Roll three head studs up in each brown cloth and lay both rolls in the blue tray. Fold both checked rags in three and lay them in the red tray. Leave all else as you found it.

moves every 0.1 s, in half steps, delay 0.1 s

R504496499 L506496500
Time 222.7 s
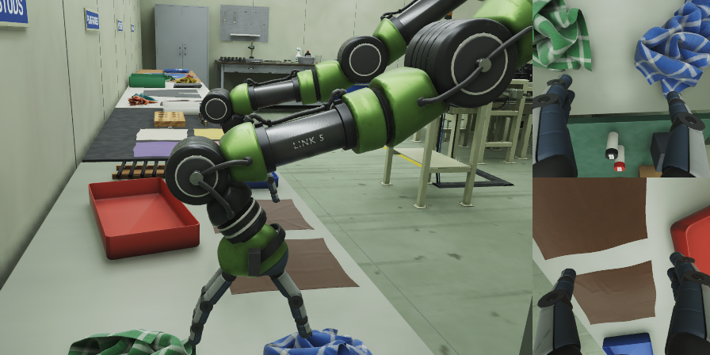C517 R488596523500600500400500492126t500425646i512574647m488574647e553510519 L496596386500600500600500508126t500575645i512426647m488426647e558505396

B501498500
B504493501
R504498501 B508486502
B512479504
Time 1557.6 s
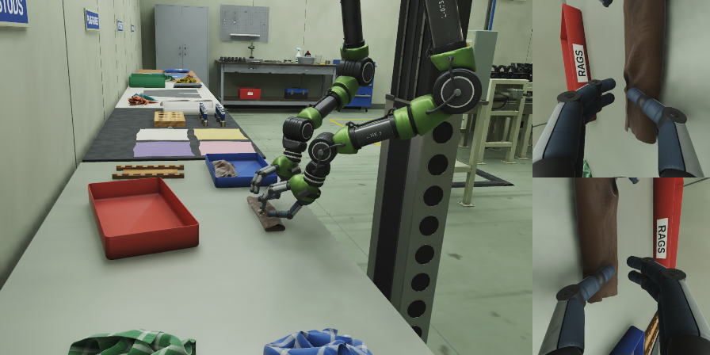C517 R497615587432558454446419478017t500482646i512516647m488517647e576525664 L504615555420558514558581503016t500517645i512484647m488484647e609525521

hold
L504504499
hold
hold
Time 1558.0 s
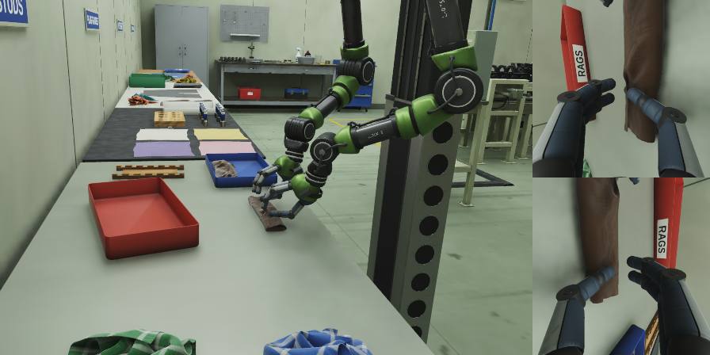C517 R497615587432557454446419478017t500482646i512516647m488517647e576525664 L504615555419557514558581503016t500517645i512484647m488484647e609525520

R502496501t500494501 L503496499t500508503
R502490501 L503490499
R498482499 L501482498
R494478500 L497480497
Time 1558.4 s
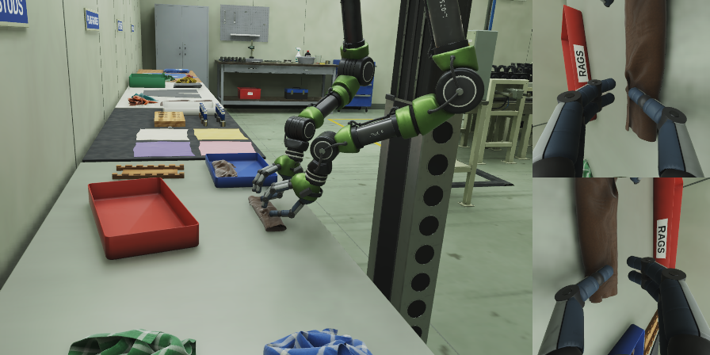C517 R498614587432558454446419478020t500479646i512516647m488517647e576525664 L504614555419558514558581503019t500520647i512484647m488484647e609525520

R480480496500498500500t500499500 L483482494t500503501
R466488493t500504499 L467486491t500498499
R459494491t500505499 L459492491t500494498
R458500493499500497500t500505499 L459498489
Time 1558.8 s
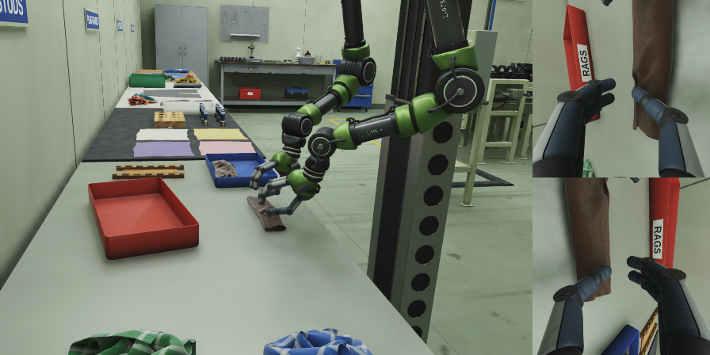C517 R494611586433558454446419477020t500479646i512516647m488517647e577525663 L502611554420558514559581503022t500523647i512484647m488484647e609525521

R468506494 L469506492t500496499
R480512496 L483512494
R491516497500500500500 L492516499
R496516499 L497514501
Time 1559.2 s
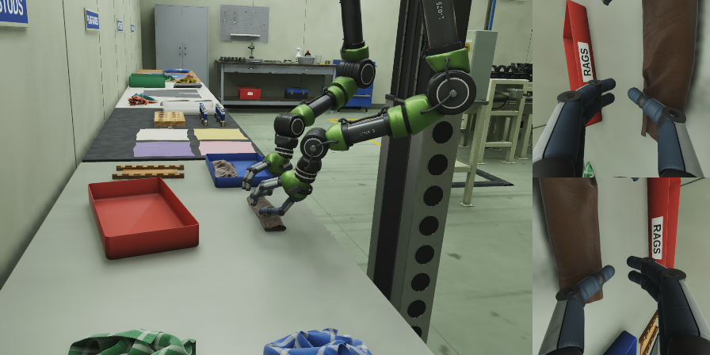C517 R489612585433558453445419478017t500482645i512516647m488517647e575527659 L497612553420558514559581503017t500518646i512484647m488484647e606527524

L500512500
R500506500 L500506500498500499500
hold
hold
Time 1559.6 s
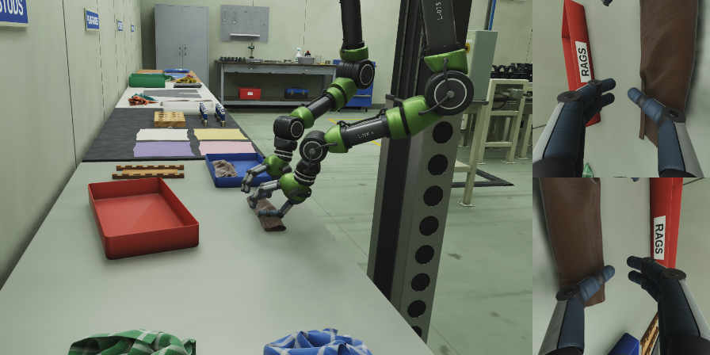C517 R489614585433558453445419478017t500482645i512516647m488517647e574527658 L497614553420558514559581502017t500518646i512484647m488484647e605527525

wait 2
R502502501 L502502501
hold
R502504501 L502504501
R501504498 L502504501
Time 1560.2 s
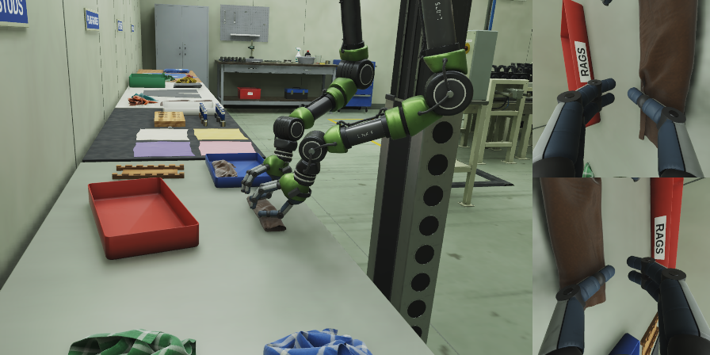C517 R489614585433558453445419478017t500482645i512516647m488517647e574527658 L497614553420558514559581502017t500518646i512484647m488484647e605527524

R501506498 L500506500
R503506499 L502506501
R506506502 L504506501
R509506503t500498501 L509504503t500501500
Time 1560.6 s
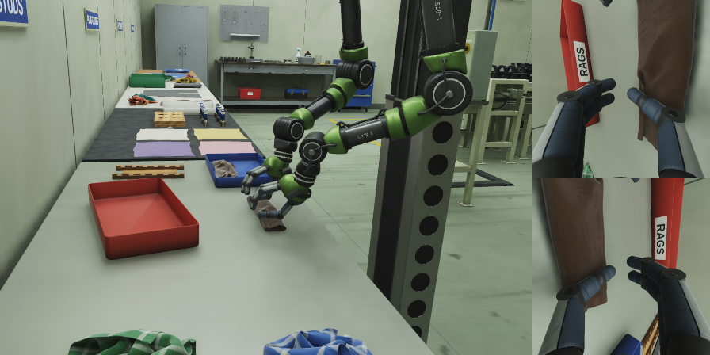C517 R489615585433558453445419478015t500484645i512516647m488517647e574527657 L497615553420558514559581502015t500516645i512484647m488484647e604527524

R513504504 L512502502
R514502502t500496501 L516502503
R516502503 L516502503t500503501
R515502505t500495502 L516502503t500504501
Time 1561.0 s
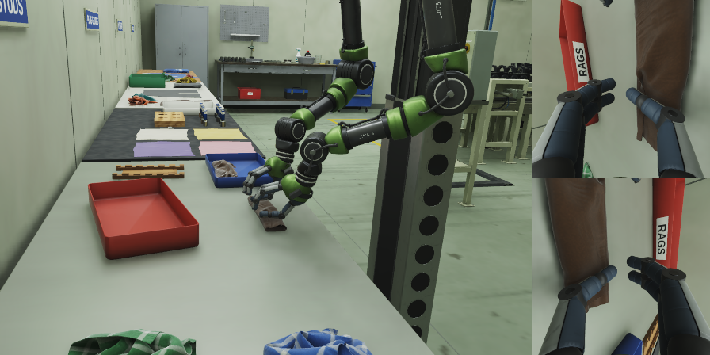C517 R491615585433558453445419477014t500485645i512516647m488517647e574527658 L498615553420558514559581502014t500515645i512484647m488484647e605527524

R517504506t500494502 L516502503
R517504506 L518502502t500505501
R517504506 L518504502
R517504506t500494501 L518504502
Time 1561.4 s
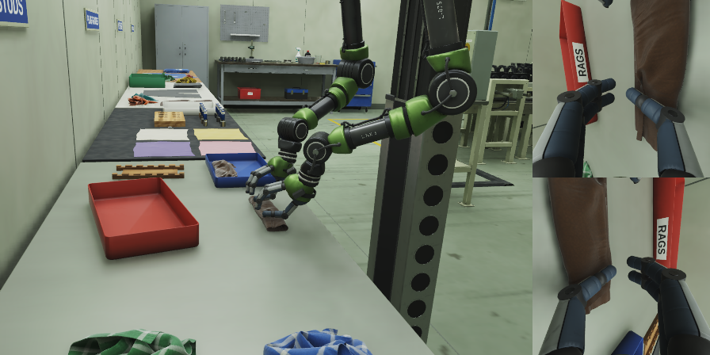C517 R493615586433558453445419478015t500485645i512516647m488517647e575526660 L501615554420558514559581502015t500515645i512484647m488484647e607526522

R517504506t500493502 L516502503t500506501
R517504506 L518502502
R519504506t500493502 L518502502
R519504506t500493502 L518504502t500506502
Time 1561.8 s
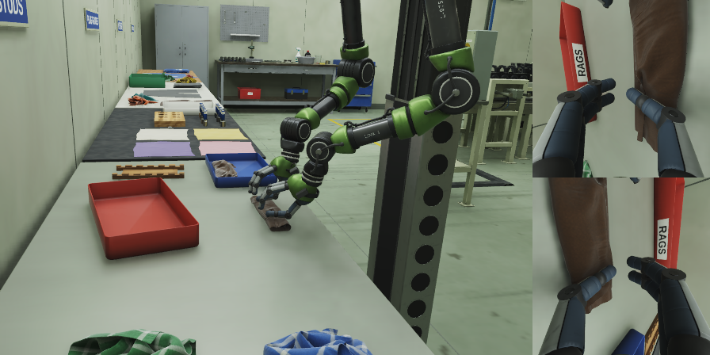C517 R495615586433558453445419478015t500484645i512516647m488517647e575526662 L502615554420558514559581502015t500516645i512484647m488484647e608526521

R519504506t500492502 L518504502t500506502
R517504506 L518502502t500507502
R517504506 L518502502
R517504506 L518504504
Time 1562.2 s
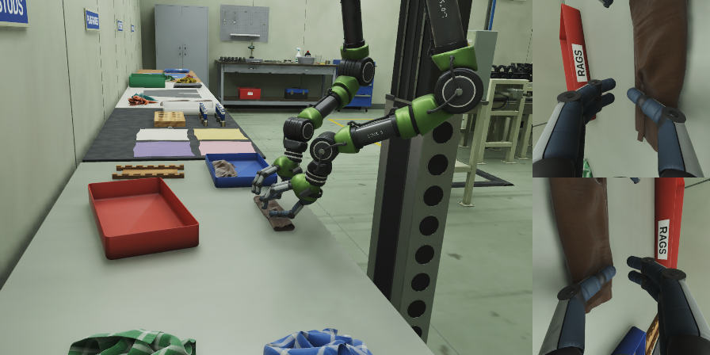C517 R498615587433558453445419478015t500484645i512516647m488517647e576525664 L505614555420558514559581502016t500517645i512484647m488484647e609525520

R516504508t500492501 L518504502
R516504508t500491501 L518504502
R518504508 L518504502
R519504506t500492502 L518502502
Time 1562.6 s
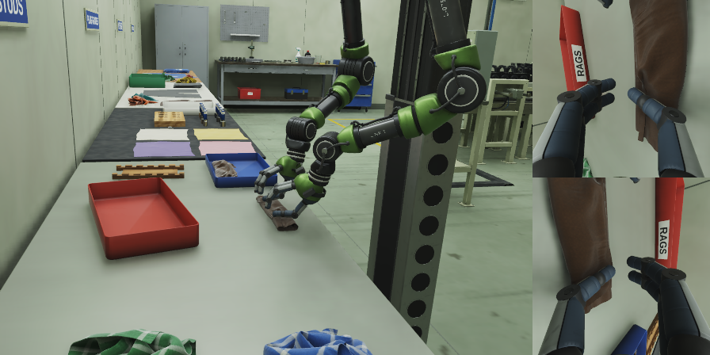C517 R499615587433558453445419478016t500483645i512516647m488517647e576525665 L507614555420558514559581502017t500518646i512484647m488484647e610524518

R519504506 L516502501
R517504506 L516504501
R516504508 L516504501t500505501
R516504508 L516504501
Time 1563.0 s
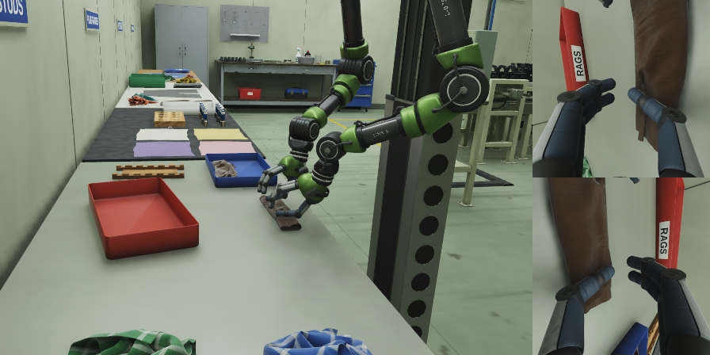C517 R502615588433558453445419478017t500482645i512516647m488517647e576524668 L509614556420558514559581502017t500518646i512484647m488484647e611524517

Rt500493502 L515502501
hold
hold
Rt500494502 Lt500504501
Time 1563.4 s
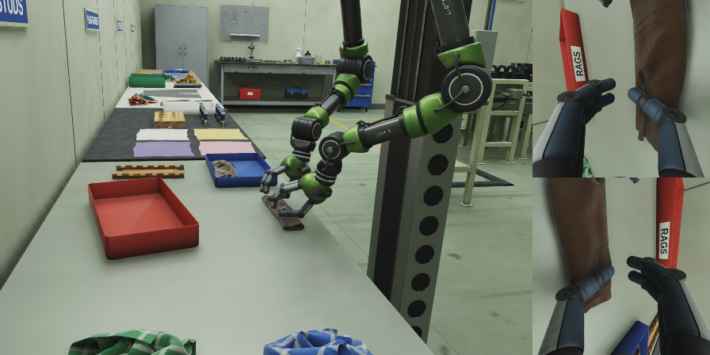C517 R504615588433558453446419478017t500482645i512516647m488517647e576524669 L511614556420558514559581502017t500518646i512484647m488484647e612523515

hold
hold
hold
hold
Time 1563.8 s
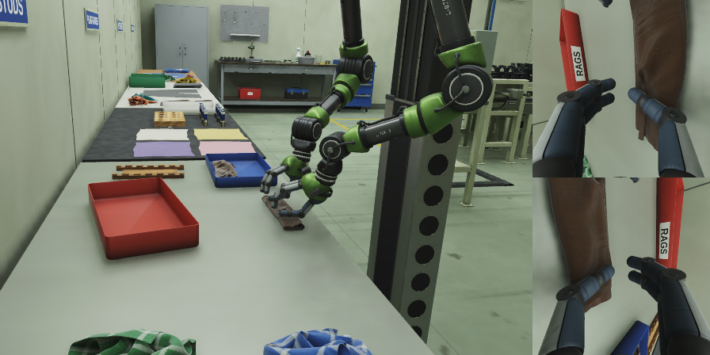C517 R504615588433558453446419478017t500482646i512516647m488517647e576524669 L511614556420558514559581502017t500518646i512484647m488484647e612523515

R501490503504502493500t500494502 L500488500501496492500t500503501
R499474502507506485500 L500474500501494485500
R497460501509508480500t500495501 L496458501501492479500
R496454499509510478500t500499500 L496454501501492477500t500499500
R499464497t500504498 L496464501t500497499
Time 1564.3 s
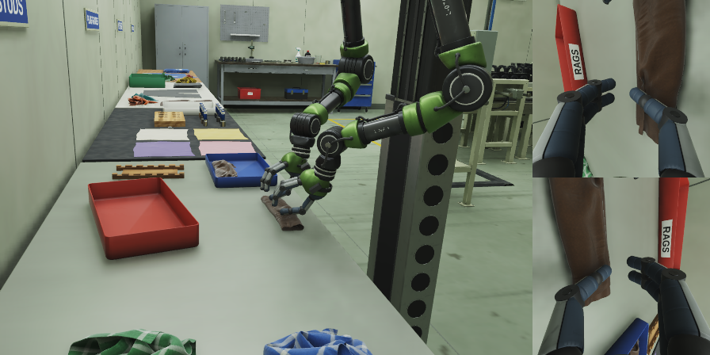C517 R504612589436563456441423477022t500477647i512516647m488517647e577524669 L512612556423563512564577504020t500521647i512484647m488484647e612523515

Rt500505498 L498478499499496489500
R500492500501502496500
Rt500503500
hold
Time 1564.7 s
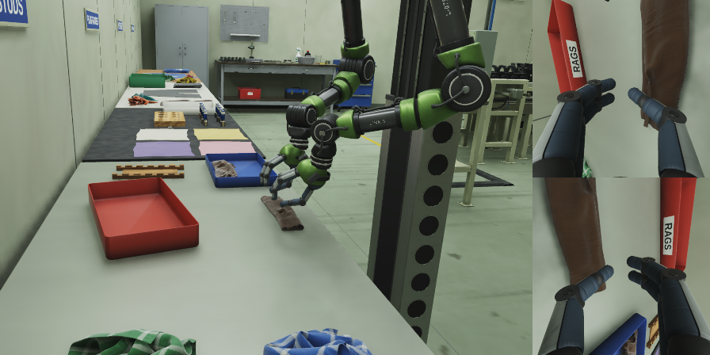C517 R504608589439569460435428476018t500481645i512516647m488517647e577524668 L511607556428569510569572506017t500518646i512484647m488484647e612524517

Rt500501500
hold
hold
L500502500
L497502501
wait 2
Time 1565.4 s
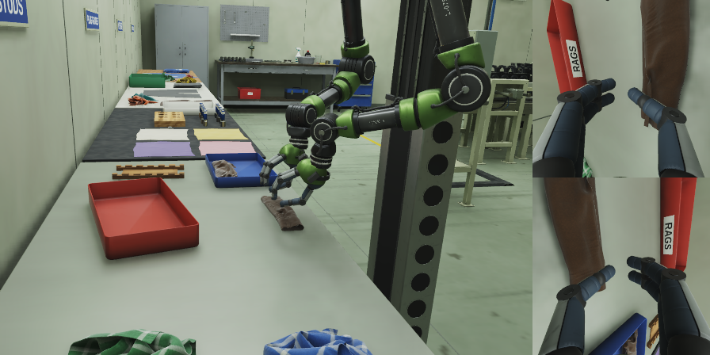C517 R504608589439569460434428477016t500483646i512516647m488517647e577524668 L511607556428569510569572506017t500518646i512484647m488484647e612524517

hold
hold
R499496502499500496500t500491500i500508500m500508500 L503498499501498496500t500507500i500492500m500492500
R497490503501502490500t500483500i500517500m500516500 L504496499501496490500t500516500i500483500m500484500
R493484508502504482500t500476500i500523500m500523500 L506492500500494481500t500523500i500478500m500478500
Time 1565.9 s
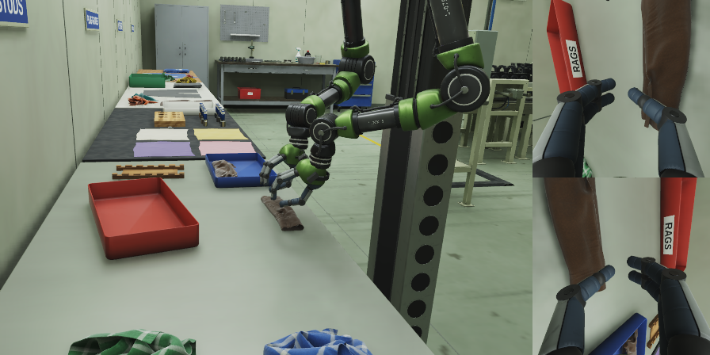C517 R504608589440569460434429477025t500478646i512520647m488520647e577524667 L511607556429569510570571506024t500522646i512480647m488480647e611524517

R491478514502504475500t500474500i500527500m500527500 L506492500501494473500t500526500i500474500m500474500
R489478520501504471500t500481500i500520500 L506492500500492468500t500519499i500480499m500479499
R486478523501504471500 L506494502501492466500m500487499
R485482527501506471500 L506494502501492465500
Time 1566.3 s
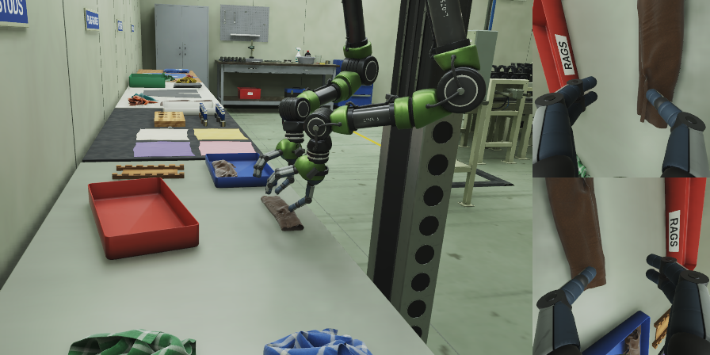C517 R503605591447576462426437477076t500452646i512546647m488546647e579524663 L512606556437577508577563508075t500547646i512455647m488455647e609525519

R486486531502506469500 L504496501501492465500t500502500
R485490533502506469500 L504498501501492465500
R484494535499506470500 L503502503501492466500
R484498541497508470500 L505508504499492466500
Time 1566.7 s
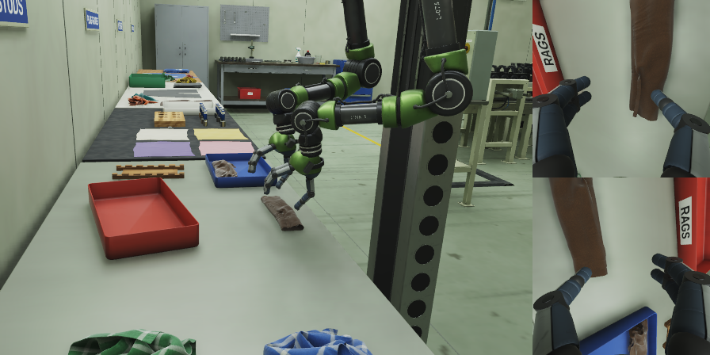C517 R500603595459584464416450479084t500449646i512550647m488550647e579526656 L513606556452587506587547512085t500552645i512450646m488450646e603527523

R482498547497508470500 L505512504499492466500
R482500553497508470500 L504518506499492466500
R482502555497508472500 L504522508499492466500
R484502549496508475500 L504524508497492470500
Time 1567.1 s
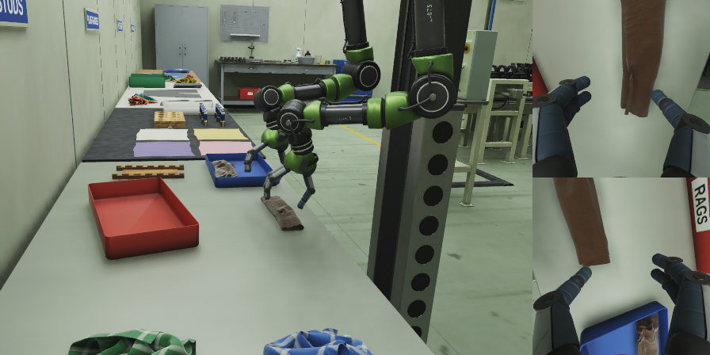C517 R498603603473589464408466484084t500449646i512550647m488550647e576528646 L514608557470595504594529517085t500552645i512450646m488450646e593530527

R486502542496506480500 L503520505498494474500
R491502527498504487500 L503512503
hold
hold
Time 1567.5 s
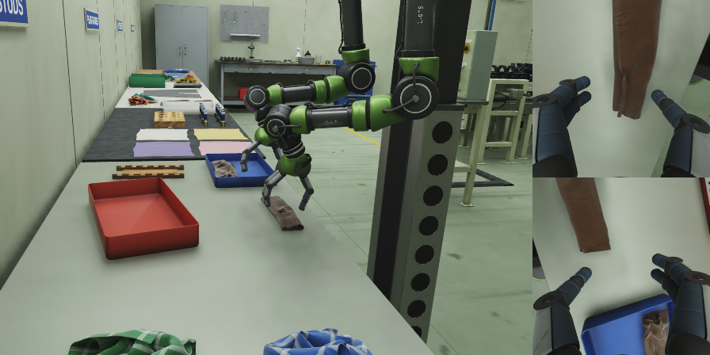C517 R496603609481591463404475487084t500449646i512550647m488550647e572529643 L515611557483599502597516519085t500552645i512450646m488450646e587531529

hold
hold
R502498501
L500502500
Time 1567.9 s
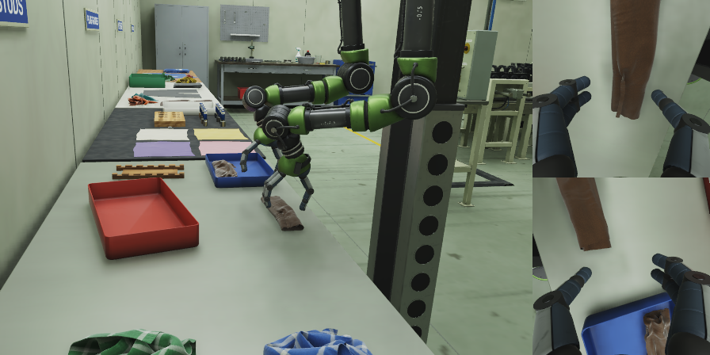C517 R496603609482591463404476488084t500449646i512550647m488550647e572529643 L515612558484599502597516520085t500552645i512450646m488450646e587531529

L502506501499498496500
L503514503499494491500
L505522504499492485500
L507530504497492482500
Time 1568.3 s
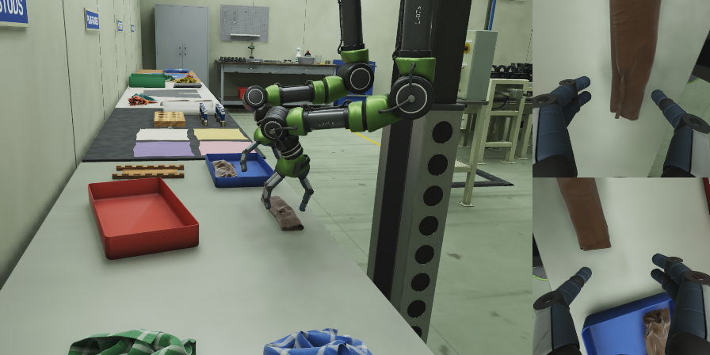C517 R496603609482591463404476488084t500449646i512550647m488550647e572529643 L515613558486599501597513521085t500552645i512450646m488450646e585531530

L507530504497492482500
L505530504499494485500
L504526501500496487500
L504522501
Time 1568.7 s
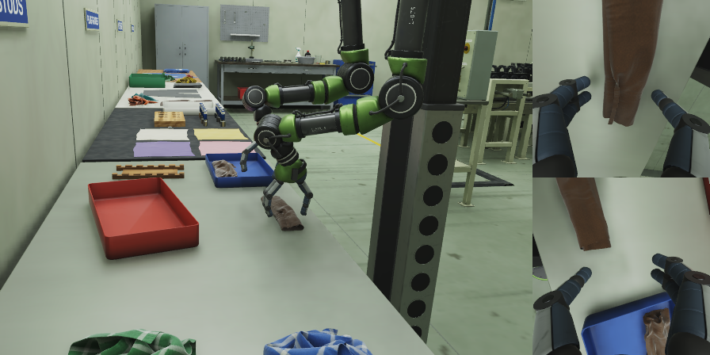C517 R496603609482591463404476488084t500449646i512550647m488550647e572529643 L516618558495600500597505525085t500552645i512450646m488450646e580531531

L502516501500500494500
L502512501
hold
hold
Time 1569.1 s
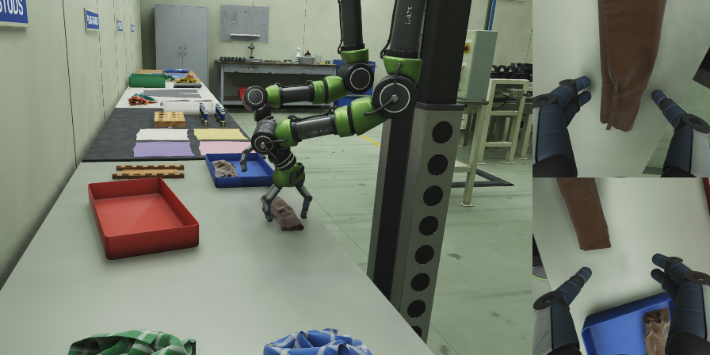C517 R496603609482591463404476488084t500449646i512550647m488550647e572529643 L516620558499600500597501525085t500552645i512450646m488450646e576531532

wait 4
L504498501
hold
hold
hold
Lt500495500i500505500m500505500
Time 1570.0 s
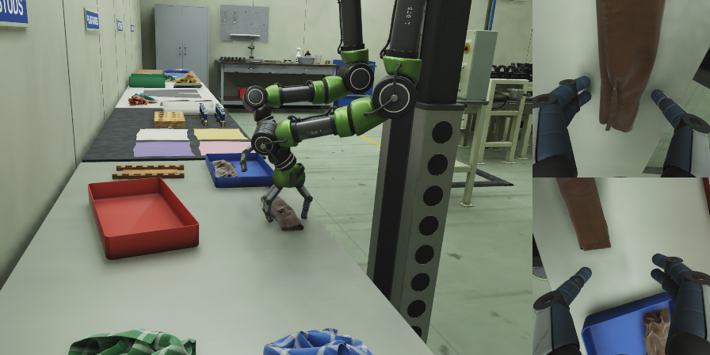C517 R496603609482591463404476488084t500449646i512550647m488550647e572529643 L516621559499600500597501525085t500552645i512450646m488450646e576531532

L501498498t500487500i500512500m500512500
Li500513500m500512500
Lt500488500i500512500m500512500
Lt500488500i500512500m500512500
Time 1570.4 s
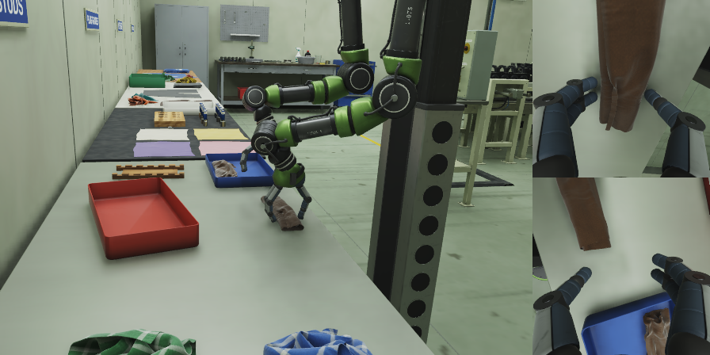C517 R496603609482591463404476488084t500449646i512550647m488550647e572529643 L516620558499600500597501525060t500539645i512462646m488462646e576531532

Lt500497500i500502500m500502500
Lt500498500i500502500m500502500
L502500501t500499500i500501500m500501500
Lt500496500i500503500m500504500
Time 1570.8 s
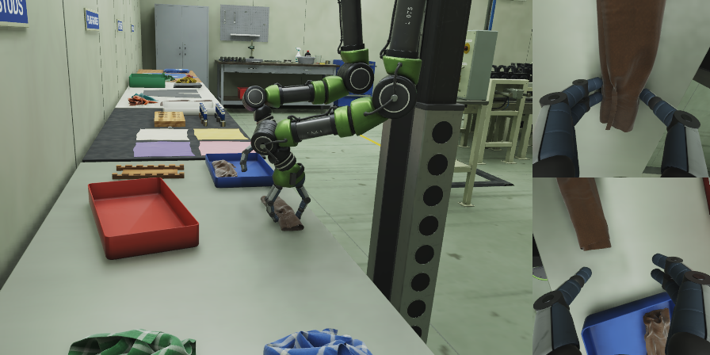C517 R496603609482591463404476488084t500449646i512550647m488550647e572529643 L516620558499600500597501525051t500534645i512467646m488466647e576531532

L500500500
Lt500497500i500503500
Lt500497500i500504500m500503500
L500500500
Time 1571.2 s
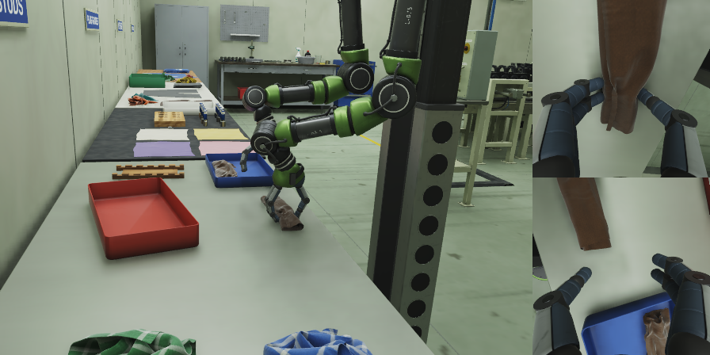C517 R496603609482591463404476488084t500449646i512550647m488550647e572529643 L516620558499600500597501525044t500530645i512469647m488469647e576531532

Lt500497499m500503499
L498500499t500497499i500504499m500503499
hold
L498498499m500503500
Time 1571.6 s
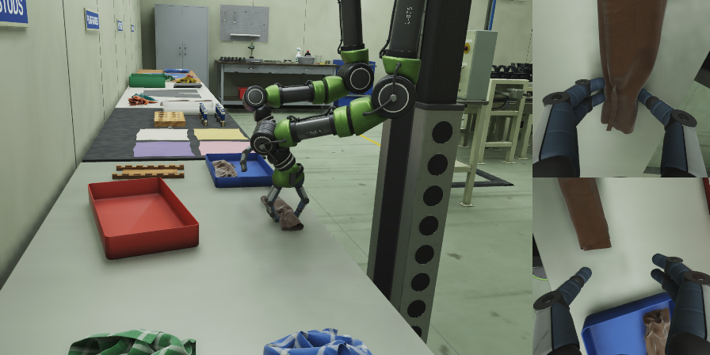C517 R496603609482591463404476488084t500449646i512550647m488550647e572529643 L516621558499600500597501525042t500530645i512470646m488470646e576531532

L498498499i500503500
hold
hold
hold
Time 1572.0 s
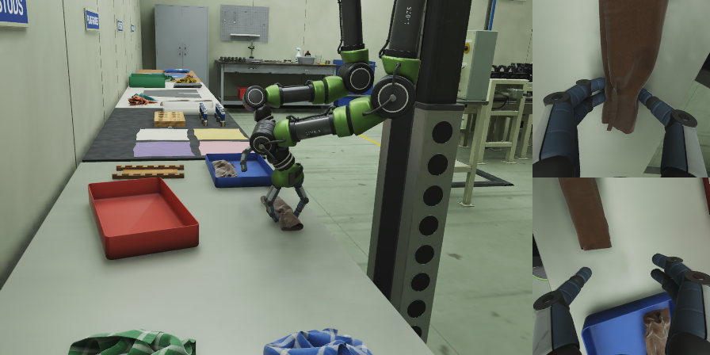C517 R496603609482591463404476488084t500449646i512550647m488550647e572529643 L515620558499600500597501525042t500530645i512471647m488471646e575531533

L500500500
hold
hold
hold
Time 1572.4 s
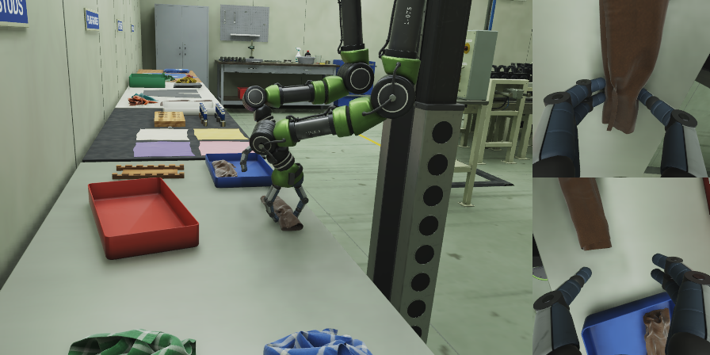C517 R496603609482591463404476488084t500449646i512550647m488550647e572529643 L515620558499600500597501525042t500530645i512471647m488471646e575531533

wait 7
L502500501501496498500
L504502501501490498500
L512502502501482498500
L520500504500476500500
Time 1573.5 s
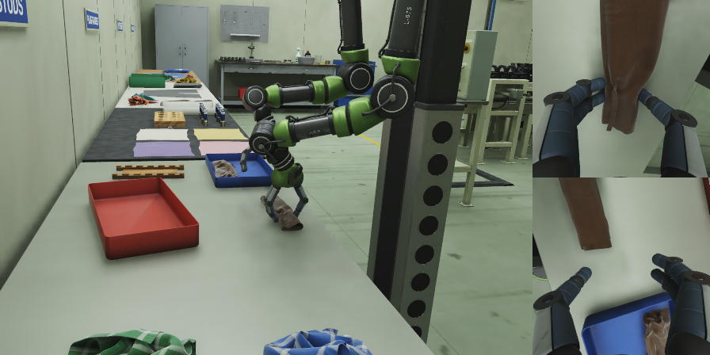C517 R496603609482591463404476488084t500449646i512550647m488550647e572529643 L515620558499600500596500528042t500530645i512471647m488471647e575531533

L527500507500472500500
L531500508500470500500
L530500510500468500500
L530500512500468500500
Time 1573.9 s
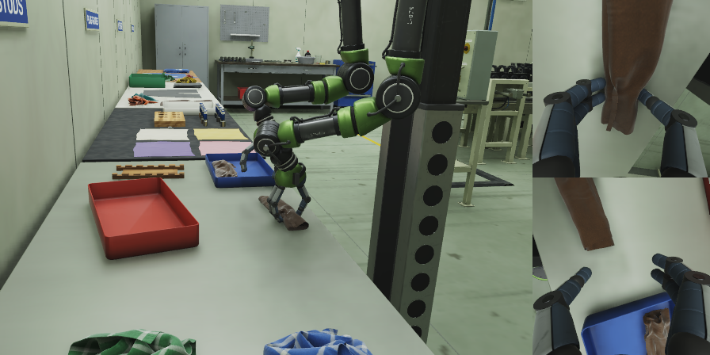C517 R496603609482591463404476488084t500449646i512550647m488550647e572529643 L519621559500600500591501541042t500530645i512471647m488470647e580531531

L527500513500468500500
L527500513500470500500
L527500513500470500500
L527500513500470500500
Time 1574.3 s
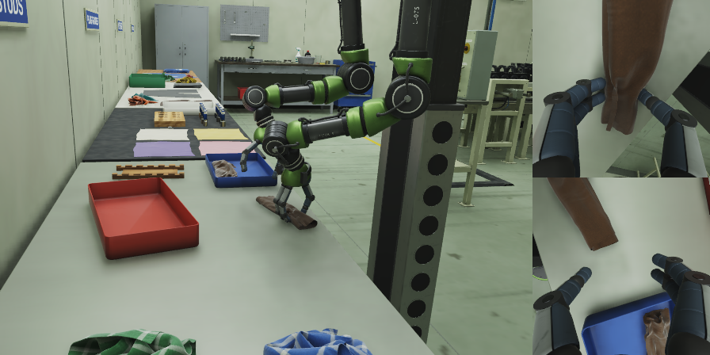C517 R496603609482591463404476488084t500449646i512550647m488550647e572529643 L522621561500600499584501554042t500530645i512471647m488470647e584531530

L527500515500468500500
L528500518502468501500
L527500520502468501500
L527500521502470501500
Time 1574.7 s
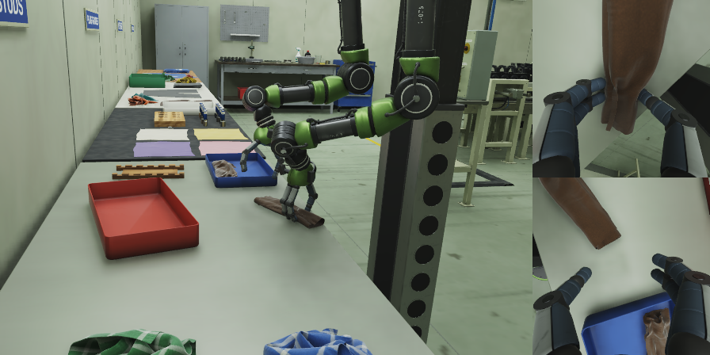C517 R496603609482591463404476488084t500449646i512550647m488550647e572529643 L526621563500600499574501568042t500530645i512471647m488470647e589531528

L526498523500470500500
L525500521500470500500
L523500520500474500500
L518500514500478500500
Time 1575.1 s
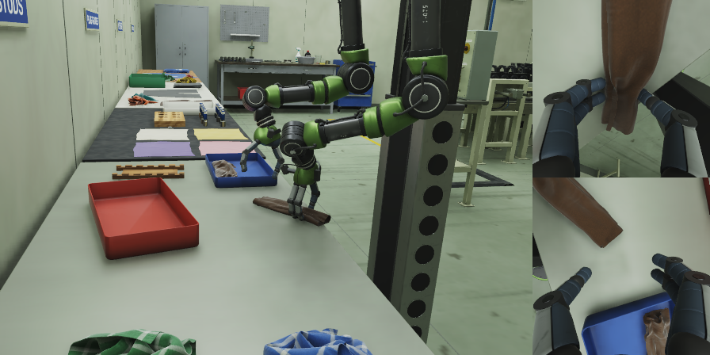C517 R496603609482591463404476488084t500449646i512550647m488550647e572529643 L530620567500600499562501579042t500530645i512471647m488470647e593530526

hold
L506500506
hold
hold
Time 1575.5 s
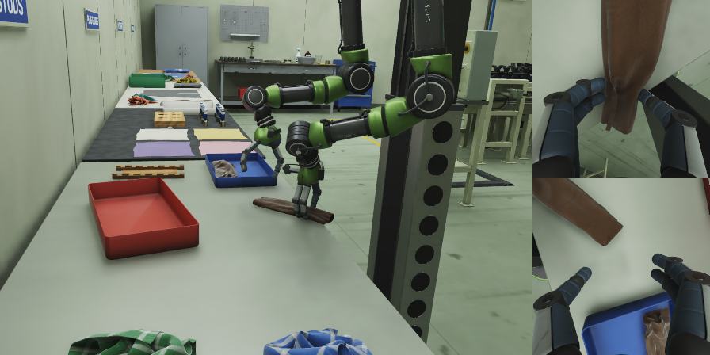C517 R496603609482591463404476488084t500449646i512550647m488550647e572529643 L532620569500600499554501584042t500530645i512471647m488470647e595529525

hold
L505500504502496501500
L508500507502490501500
L512500515502482501500
L517500520500476500500
